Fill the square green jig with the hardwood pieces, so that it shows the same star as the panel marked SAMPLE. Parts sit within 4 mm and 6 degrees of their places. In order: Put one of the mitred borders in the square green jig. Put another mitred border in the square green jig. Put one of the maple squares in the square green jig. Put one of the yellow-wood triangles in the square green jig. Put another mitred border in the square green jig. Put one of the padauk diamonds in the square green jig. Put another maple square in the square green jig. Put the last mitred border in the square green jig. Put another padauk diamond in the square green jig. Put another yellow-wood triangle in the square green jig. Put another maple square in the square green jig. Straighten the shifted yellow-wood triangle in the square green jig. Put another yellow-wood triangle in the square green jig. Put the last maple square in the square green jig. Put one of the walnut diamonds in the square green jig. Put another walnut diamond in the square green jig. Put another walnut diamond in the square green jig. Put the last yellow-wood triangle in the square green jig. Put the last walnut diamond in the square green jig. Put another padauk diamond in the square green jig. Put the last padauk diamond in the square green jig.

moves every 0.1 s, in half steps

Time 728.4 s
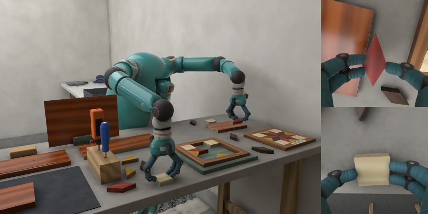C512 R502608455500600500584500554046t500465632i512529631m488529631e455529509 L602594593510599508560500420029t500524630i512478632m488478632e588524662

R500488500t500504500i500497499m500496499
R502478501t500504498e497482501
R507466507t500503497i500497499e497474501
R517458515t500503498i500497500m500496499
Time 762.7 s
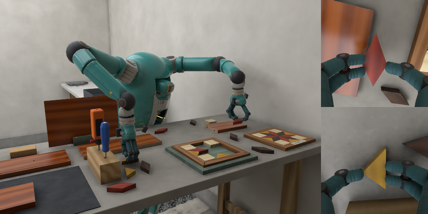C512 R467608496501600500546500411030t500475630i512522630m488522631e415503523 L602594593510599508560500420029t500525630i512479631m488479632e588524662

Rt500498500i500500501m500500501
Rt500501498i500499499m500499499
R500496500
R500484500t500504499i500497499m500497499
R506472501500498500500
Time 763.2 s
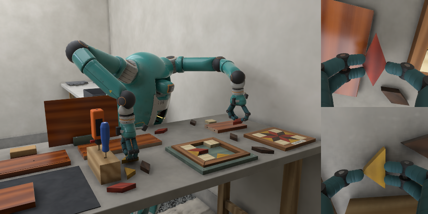C512 R467606496501600500546500411029t500475629i512522630m488522630e414503523 L602594593510599508560500420029t500525630i512479631m488479632e588524662

R514462504500494500500i500496499m500497499
R534464509500486500500t500504499m500496499
R562476517500472500500t500505498i500495499m500495499 Lt500486493m500512493
R585488522501460503500t500506497
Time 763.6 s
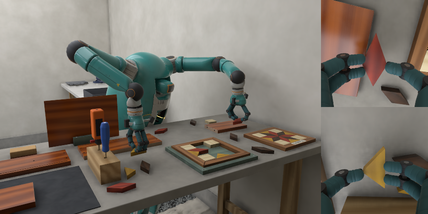C512 R477599498500600500560500420029t500475630i512521631m488521631e415503523 L602594593510599508560500420029t500525630i512479631m488479631e588524662

R596490524501456503500t500507497i500494498m500494498
R599488526500456500500t500508496
R598488528498456499500
R598490528498454499500t500509496i500492497m500493497
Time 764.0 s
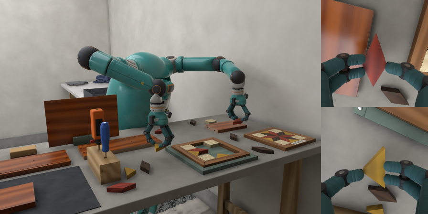C512 R499596504500600499584500445029t500475630i512521631m488521631e429509515 L602594593510599508560500420029t500525630i512479631m488479631e588524662

R599494526500454500500
R599496526500454500500t500510495m500492496e581520479
R598498528500454500500
R598498528498454499500t500511494i500491496m500491496
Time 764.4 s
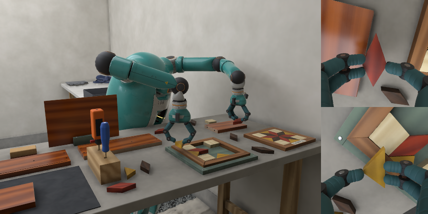C512 R518596509500600500597500474029t500475630i512521631m488521631e447514510 L602594593510599508560500420029t500525630i512479631m488479631e588524662

R598502528498456499500
R597504525500456500500
R597506525500454500500t500513494i500490496m500490496
R596508527498454499500e589518515
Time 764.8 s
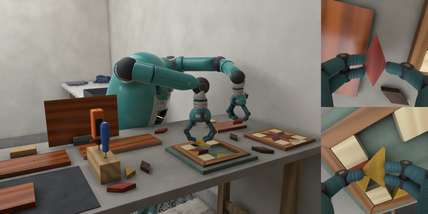C512 R542597516501600500599500513029t500476630i512521631m488521631e467520511 L602594593510599508560500420029t500525630i512479631m488479631e588524662

R592508526498456499500t500514493i500489495m500489495e586516520
R584506524500460500500e580518523
R575508520500466500500e570518524
R561506516499472497500e556512523
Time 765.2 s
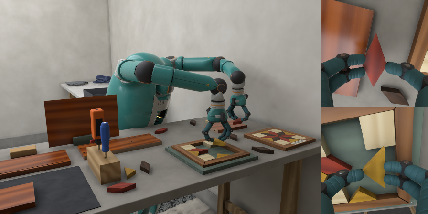C512 R560599521501600500591499541029t500476630i512521631m488521631e485524516 L602594593510599508560500420029t500525630i512479631m488479631e588524662

R546504512499478497500
R530502509498486499500
R511504505
hold
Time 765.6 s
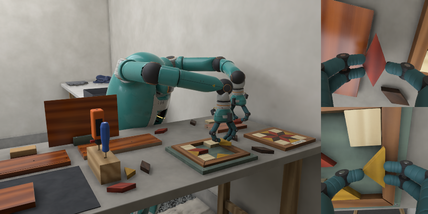C512 R565599522501600499587499549029t500476630i512521631m488521631e492525519 L602594593510599508560500420029t500525630i512479631m488479631e588524662

R500498500
hold
hold
R496504495503498495500
R494508491504498493500
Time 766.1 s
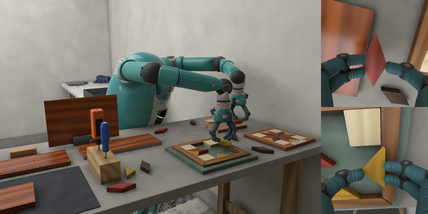C512 R565599522503600500587497549029t500476630i512521631m488521631e491525518 L602594593510599508560500420029t500525630i512479631m488479631e588524662

R494512494503500495500
R498514499
R500514500
R500514500
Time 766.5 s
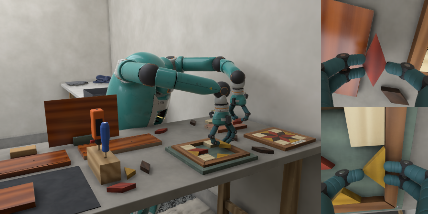C512 R565602521505600502587495549029t500476630i512521631m488521631e489527518 L602594593510599508560500420029t500525630i512479631m488479631e588524662

R500512500
R500510500
R502506501
R504504505
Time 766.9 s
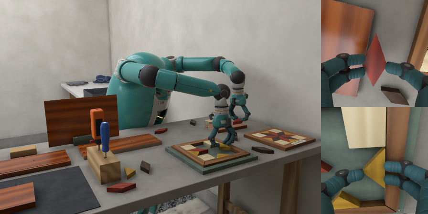C512 R565604521505600502587495549029t500476630i512521631m488521631e489528518 L602594593510599508560500420029t500525630i512479631m488479631e588524662

hold
hold
hold
hold
Rt500511494i500491496m500491496 L500474500
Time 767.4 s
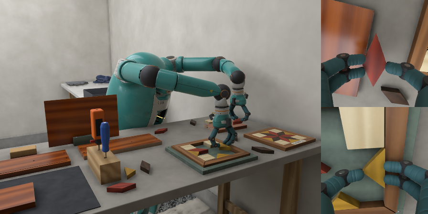C512 R565604522505600501587495549029t500476630i512521631m488521631e490528518 L602594593510599508560500420029t500525630i512479631m488479631e588524662

R502498501t500504498i500497499m500497499 L500446500
R502496501t500499500i500501500m500501500 L500424500
R502496501t500498500i500502500m500502500 L500416500
R500494500t500496500i500504500m500504500 L502418501
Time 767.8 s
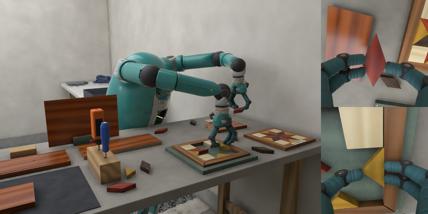C512 R565604522505600502587495549031t500474630i512522631m488522631e490528518 L602577593511599508560500420029t500525630i512479631m488479631e588516663

R498492499t500495500i500505500m500505500 L502428501
R498486499t500493500i500508500m500508500 L500442500
R500478504t500495500 L500454500
R501480524 L500476500
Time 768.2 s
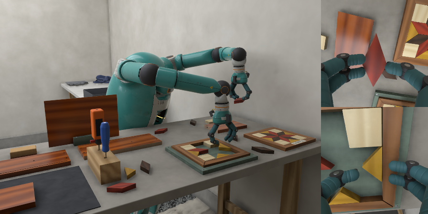C512 R565600523505600502587495549045t500468630i512530631m488530631e489527518 L602565593511599508560500420029t500525630i512479631m488479631e587510663

R505484550500502500500
R506488574
R506490593499504502500e525488513
R507492603t500501499e533488518
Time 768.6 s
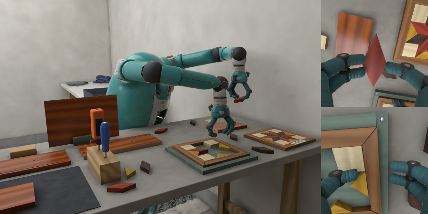C512 R566598540505600501588496547047t500467630i512531631m488531631e492524519 L602565593510599508560500420029t500525630i512479631m488479631e587509663

R507490607501504503500e537492523
R506492609t500501500e540494527
R507492610500504500500
R506496609500504500500
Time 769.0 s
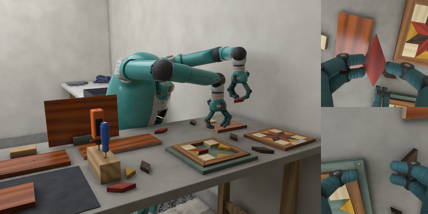C512 R567596564504600500590497544046t500468630i512531631m488531631e502523525 L602565593510599508560500420029t500525630i512479631m488479631e587509663

R507496607502504501500
R506498609501504503500
R506500609e555498555
R506502609500504500500e555498560
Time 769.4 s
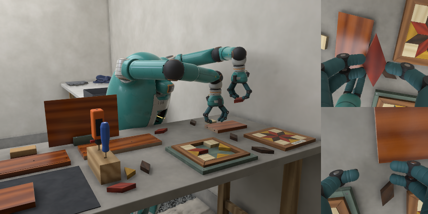C512 R568596588502600500591498542046t500468630i512531631m488531631e513523536 L602565593510599508560500420029t500525630i512479631m488479631e587509663

R506504609e552504565
R506506609502504501500e550508571
R508506608502504501500
R505510606501504503500
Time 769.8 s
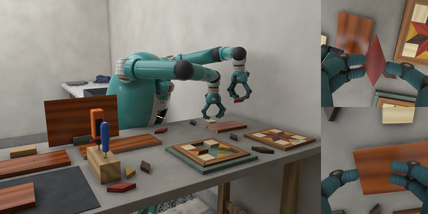C512 R570597612501600500592499539046t500468630i512531631m488531631e524525551 L602565593510599508560500420029t500525630i512479631m488479631e587509663

R505508602
R504508592500502500500
R504506578
R503504560500502500500
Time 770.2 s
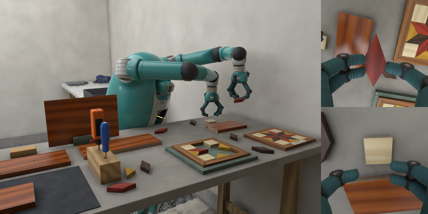C512 R571598631500600500593500538046t500468630i512531631m488531631e531528568 L602565593510599508560500420029t500525630i512479631m488479631e587509663

R502504546e511498540
R501502524
hold
R500500500
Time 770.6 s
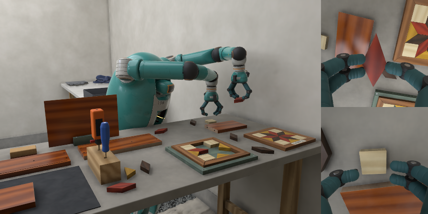C512 R571599636500600500593500537046t500468630i512531631m488531631e533527573 L602565593510599508560500420029t500525630i512479631m488479631e587509663

hold
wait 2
Lt500486492m500511495
hold
hold
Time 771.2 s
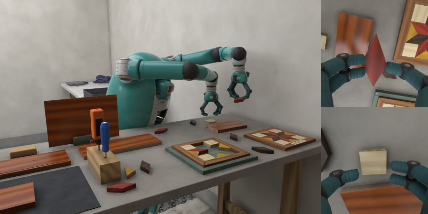C512 R571599636500600500593500537046t500468630i512531631m488531631e533527573 L602565593510599508560500420029t500525630i512479631m488479631e587509663

R499520497t500496504i500507508m500507508
R499538494t500493508
R498540496t500494507i500506507m500506507
R499532497
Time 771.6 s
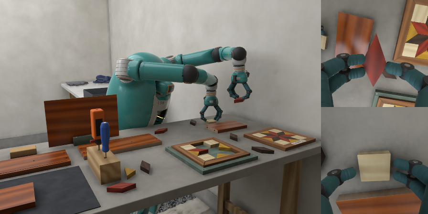C512 R571606635500600500593500537059t500462637i512538639m488538639e533531573 L602565593510599508560500420029t500525630i512479631m488479631e587509663

R500518500
hold
hold
hold
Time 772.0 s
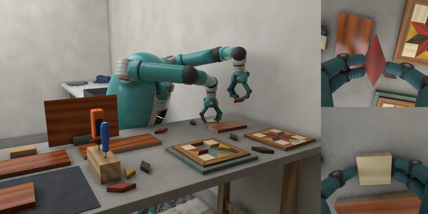C512 R571608635500600500593500537060t500461638i512538640m488538640e533533573 L602565593510599508560500420029t500525630i512479631m488479631e587509663

Rt500501498i500496494m500496494
Rt500504493i500495493m500496493
Rt500504494i500496493m500496493
Ri500496495m500496495
Rt500501498i500496497m500495497
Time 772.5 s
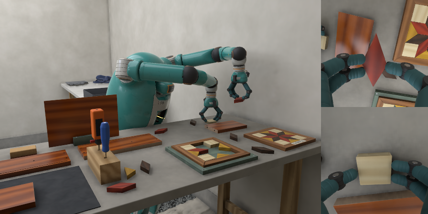C512 R571608635500600500593500537051t500465632i512533633m488533633e533533573 L602565593510599508560500420029t500525630i512479631m488479631e587509663

Ri500495499m500495499
Rt500502499i500495500m500495500
Rt500503499i500495500m500495500
Rt500501500i500499500m500498500
